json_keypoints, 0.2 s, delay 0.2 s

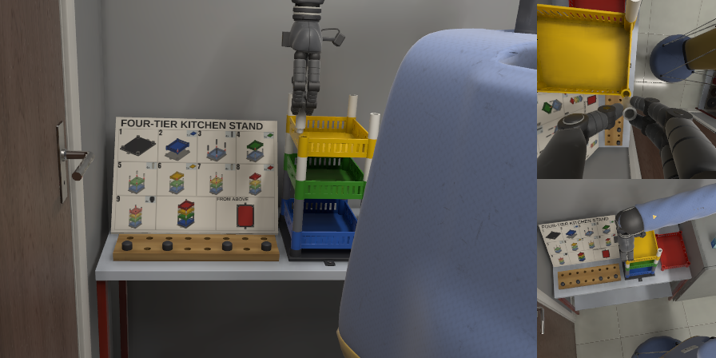R 656 -60 370, -5 3 -100, -91 40 6, 7, tips 0 -15 176, 15 15 178, -15 14 177. Camera -477 667 641, 82 -47 -31, -48 -87 5
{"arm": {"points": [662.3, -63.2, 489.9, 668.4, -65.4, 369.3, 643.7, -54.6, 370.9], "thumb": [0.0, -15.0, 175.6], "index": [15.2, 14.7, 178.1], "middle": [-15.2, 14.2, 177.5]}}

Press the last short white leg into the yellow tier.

{"arm": {"points": [660.0, -71.1, 485.3, 662.9, -72.0, 365.0, 644.6, -64.0, 366.1], "thumb": [0.0, 12.1, 161.6], "index": [15.2, -10.2, 166.1], "middle": [-15.2, -7.8, 167.8]}}
